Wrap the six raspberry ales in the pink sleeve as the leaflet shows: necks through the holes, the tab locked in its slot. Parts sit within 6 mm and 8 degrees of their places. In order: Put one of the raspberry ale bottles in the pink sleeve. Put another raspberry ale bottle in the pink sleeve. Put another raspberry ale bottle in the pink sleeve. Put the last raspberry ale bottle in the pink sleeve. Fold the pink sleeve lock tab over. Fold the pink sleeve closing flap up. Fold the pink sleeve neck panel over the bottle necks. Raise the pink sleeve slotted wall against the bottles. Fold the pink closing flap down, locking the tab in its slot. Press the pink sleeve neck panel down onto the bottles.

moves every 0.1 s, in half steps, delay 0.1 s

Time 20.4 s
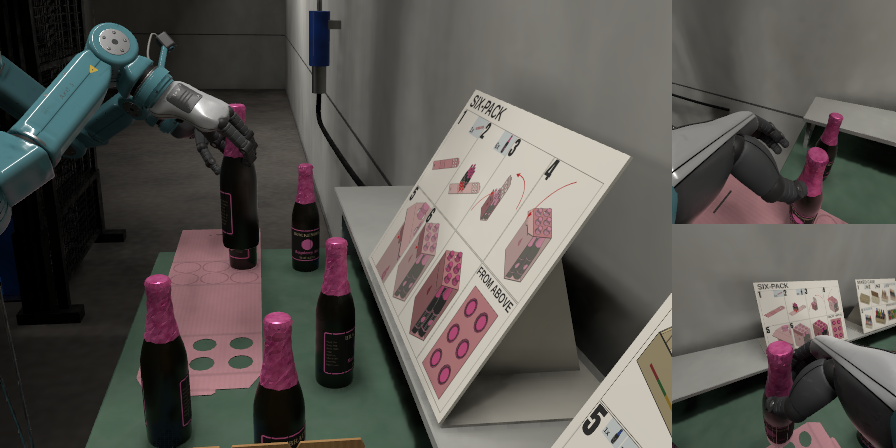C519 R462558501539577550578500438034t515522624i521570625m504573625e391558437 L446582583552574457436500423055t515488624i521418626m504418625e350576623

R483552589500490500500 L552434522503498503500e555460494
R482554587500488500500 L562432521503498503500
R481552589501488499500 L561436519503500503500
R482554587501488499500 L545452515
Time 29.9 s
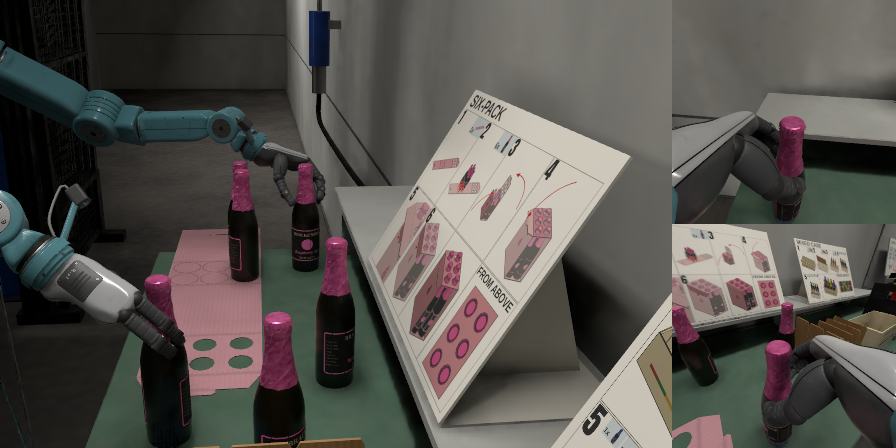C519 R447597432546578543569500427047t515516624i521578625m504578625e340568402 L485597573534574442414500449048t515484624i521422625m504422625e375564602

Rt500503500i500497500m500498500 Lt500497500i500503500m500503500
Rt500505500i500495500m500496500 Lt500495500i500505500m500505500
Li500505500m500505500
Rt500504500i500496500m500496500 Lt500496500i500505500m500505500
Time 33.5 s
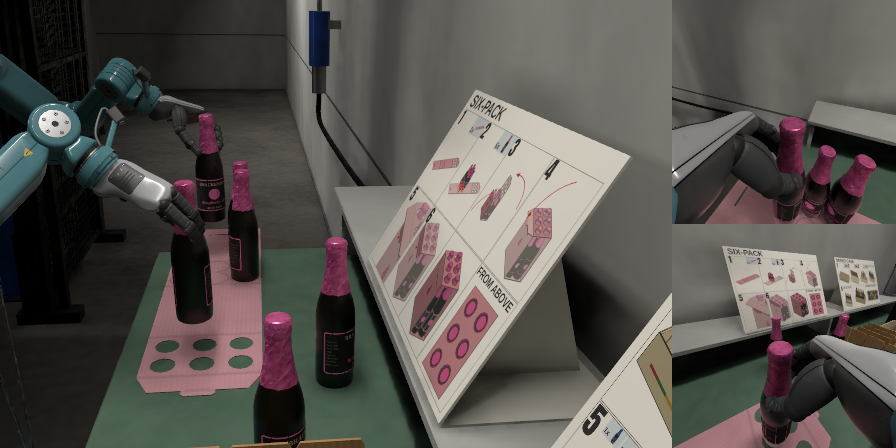C519 R444583486542578547574500433034t516522624i520570625m504573625e365581430 L431578582552573456435501424034t515478624i521430625m504427626e341578627

L478544454500492500500
L496534470500496500500
L519530485501498501500
L534528492
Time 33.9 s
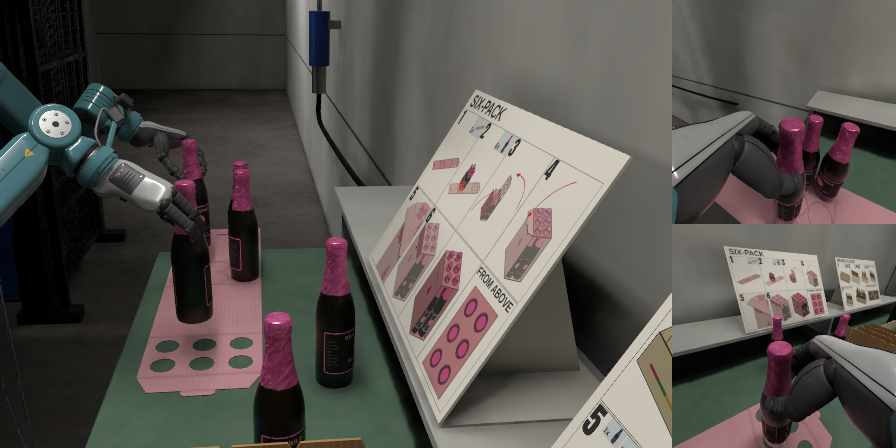C519 R444583486542578547574500433034t516522624i520570625m504573625e365581430 L428588573554573459440500420034t515478624i521430625m504427626e340584620

L533522496500498500500e513500490
L521516499e510498496
R497496500 L510506502
L503500500
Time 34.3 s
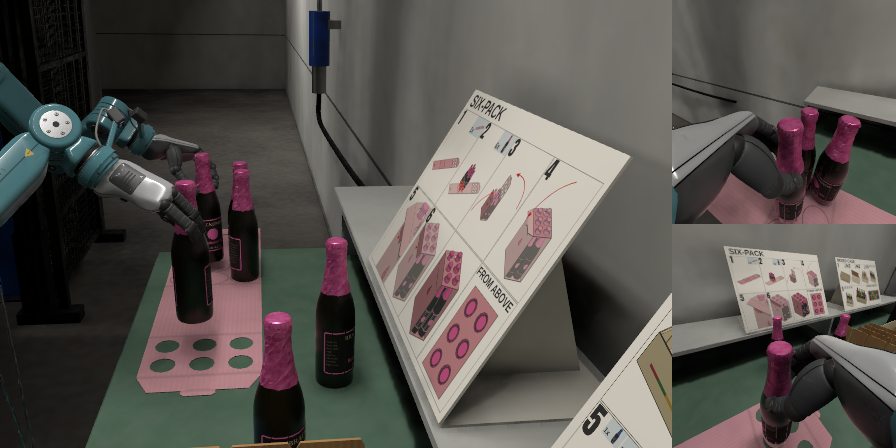C519 R444583486542578547574500433034t516522624i520570625m504573625e365581430 L435593573554574460440500420034t515478624i521430625m504427626e343584618

L500496500
Rt503529491m500490497
hold
hold
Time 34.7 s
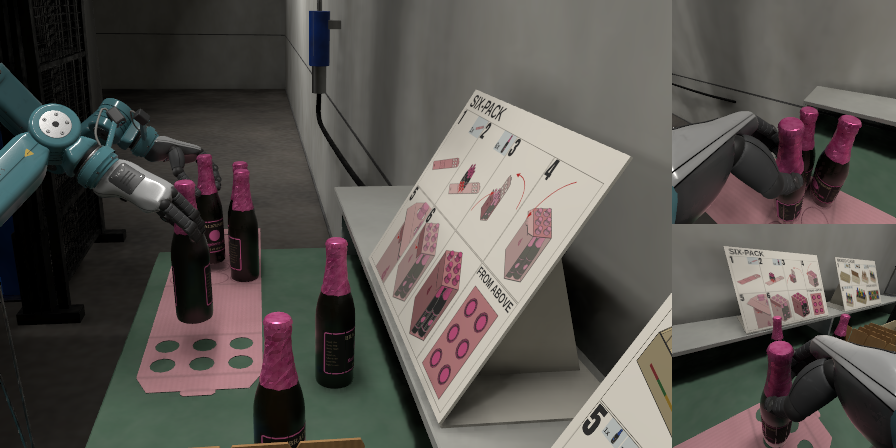C519 R444583486542578547574500433034t516522624i520570625m504573625e365581430 L435593573554574460440500420034t515478624i521430625m504427626e343584618

L500502500
L504506499
L507512499
L508512500
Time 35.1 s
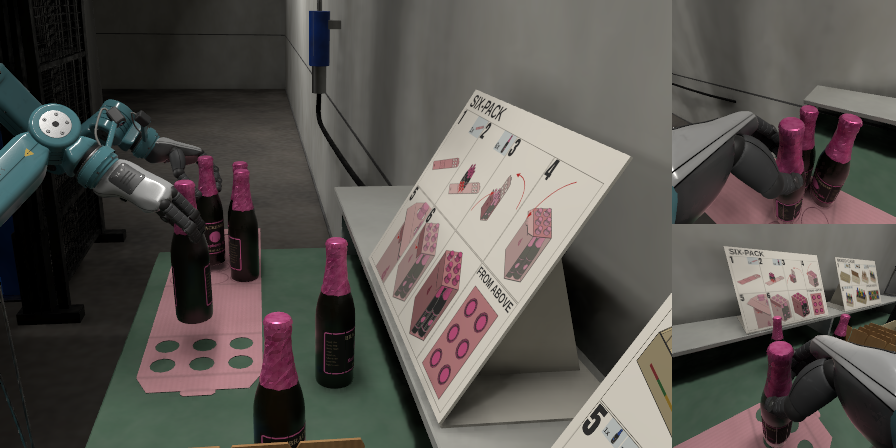C519 R444583486542578547574500433034t515522624i520570625m504573625e365581430 L436594573554574460440500420034t515478624i521430625m504427626e343584617

L504512499
L501510499t504478494i500514496m500509497
Lt501492499i500505499m500503499
Lt499500500i500499500m500499500
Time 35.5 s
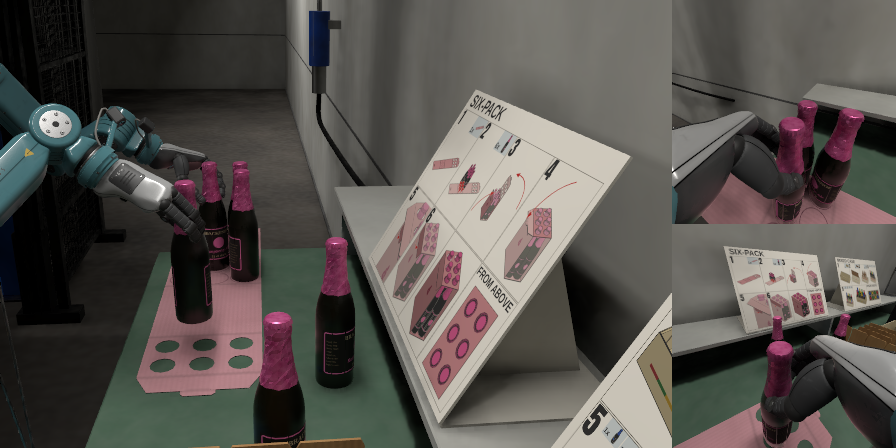C519 R444583486542578547574500433034t515522624i520570625m504573625e365581430 L437597572555573460440500420034t515478624i521430625m504427626e343584617

Lt499501500i499499500
Lt499501500i499498500m500498500
Lt500502500i500498500m500498500
L499502501t500505500i500494500m500494500
Li500494500m500496500
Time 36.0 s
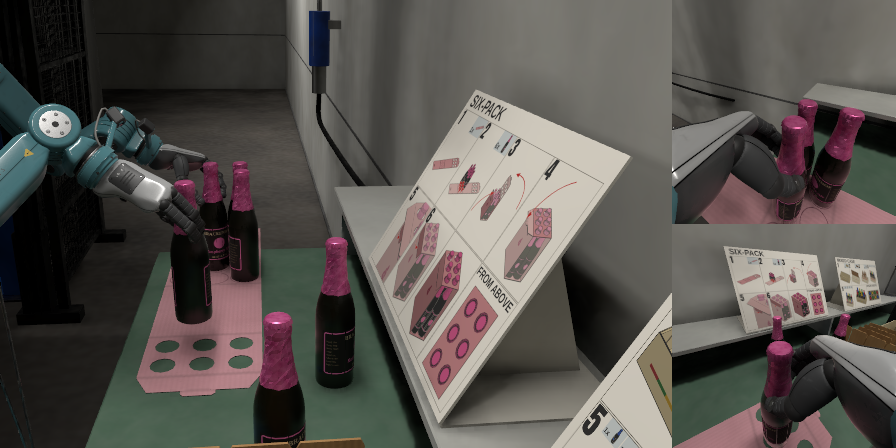C519 R444583486542578547574500433034t515522624i520570625m504573625e365581430 L437597572554574460440500420041t515481624i521426626m504424626e342584617

Lt500503500i500496500m500499500
Li500499500
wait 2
R499496504 L491488506t500504500i500496500m500496500
R497496511500498500500 L483472511
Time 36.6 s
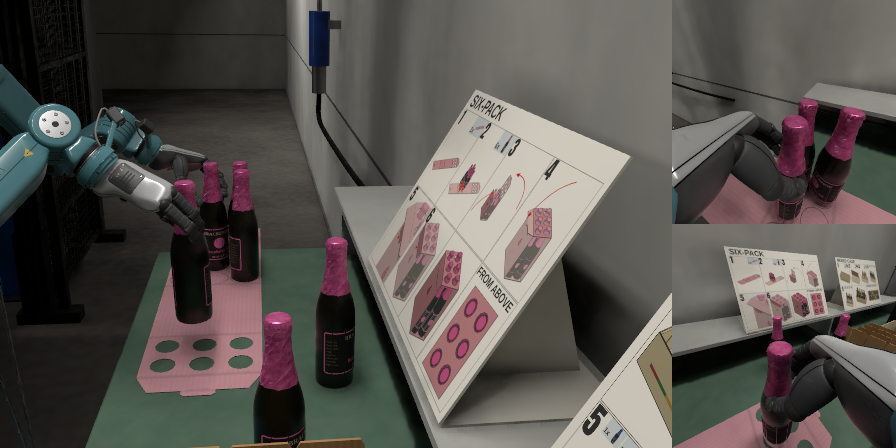C519 R444583486542578547574500433034t515522624i520570625m504573625e365581430 L437597572554574460440500420048t515485624i521422626m504422626e342584617

R493498532500496500500 L470452521
R488498556500496500500 L463436528e494478537
R484498580500494500500 L471424534500504500500e505470540
R481498595500492500500 L487418532501506501500e518466536
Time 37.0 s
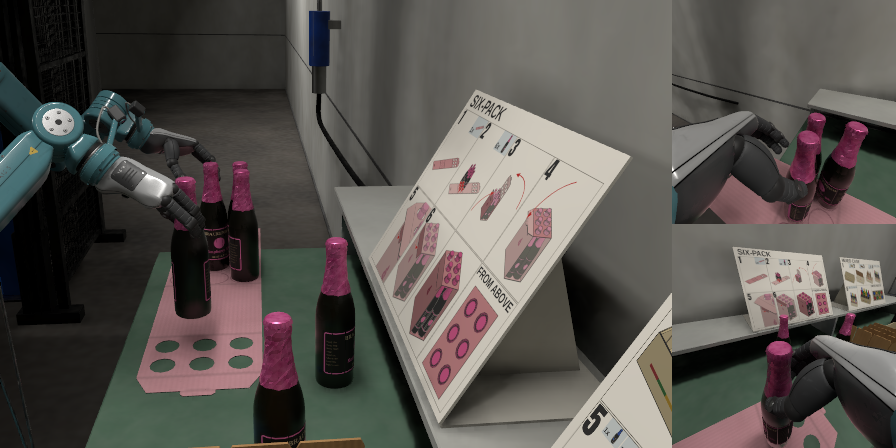C519 R443583495541578548576500435034t515522624i520570625m504573625e369583438 L431586577554573460440500420056t515488624i521418626m504418626e341580624

R479500602500490500500 L508418528501506501500e534462523
R480500603501488499500 L529424527501508501500
R480502603501484499500e516502565 L552444522501508504500
R480502603500484500500e516498562 L571464518501504504500
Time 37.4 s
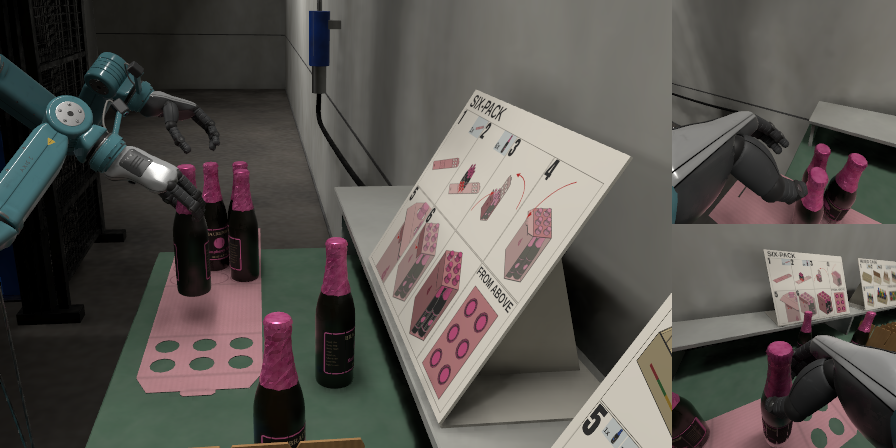C519 R438583517537577551581500441034t515522624i520570625m504573625e372584453 L434569584551575458436500423056t515489624i521418626m504418626e350572627

R479504602500484500500e512496564 L579472518503502503500
R480506600501484499500e508496562 L578474519503502500500
R486510586500486500500e505496554 L555482513
R498514569500490500500t503529491i500482495e504494544 L531490509500500500500
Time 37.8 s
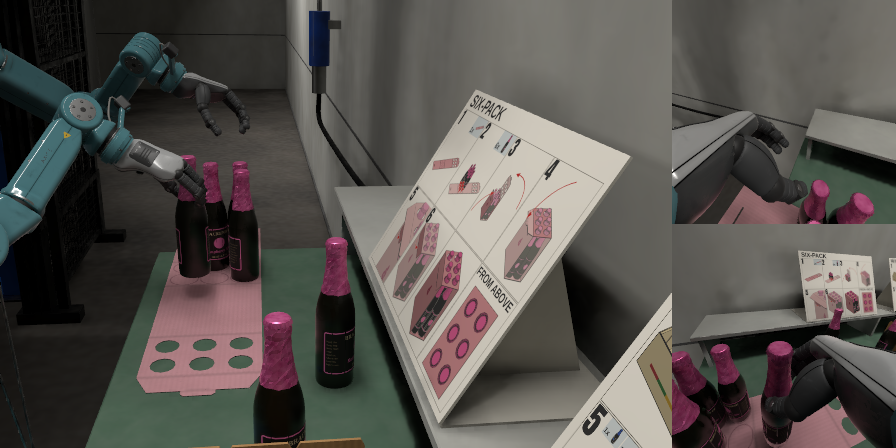C519 R434585537532578554587500450034t515522624i520570625m504573625e374584463 L449564587548576457434500425056t515489624i521418626m504418626e359567625

R511522554e502494534 L513496504
R521528541503498500500e501494527
R521524527e501496518 L500500500501500499500
R514516517e501496513
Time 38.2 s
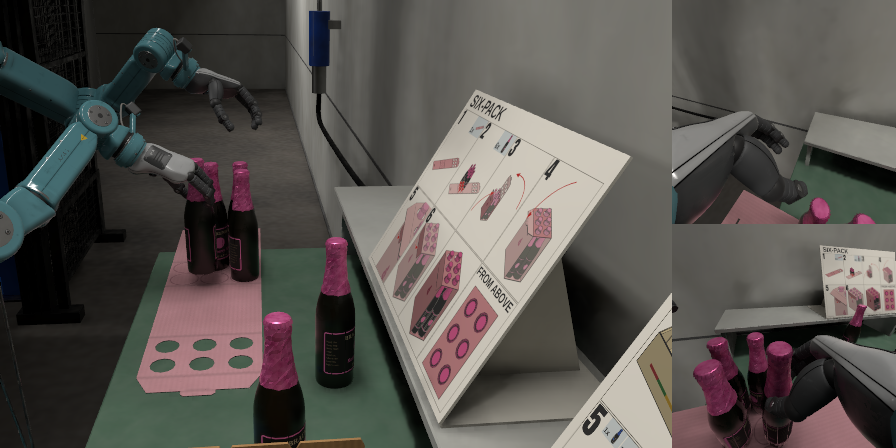C519 R436590550529578556589500454034t515522624i521570625m504573625e375582472 L453562588548577457434500425056t515489624i521418626m504418626e361566624

R508508509500500500500
hold
hold
hold
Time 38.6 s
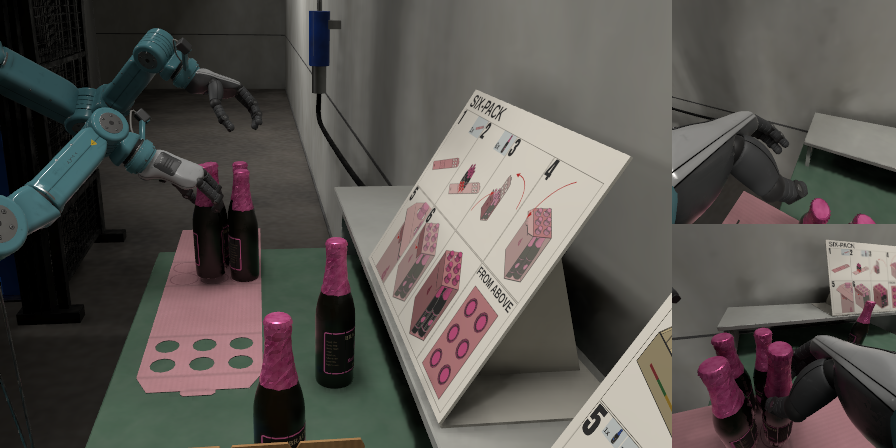C519 R439593553529578556589500454034t514522624i521570625m504573625e375582474 L453562588548577458434500425056t515489624i521418626m504418626e361566624

hold
hold
R499496499
hold
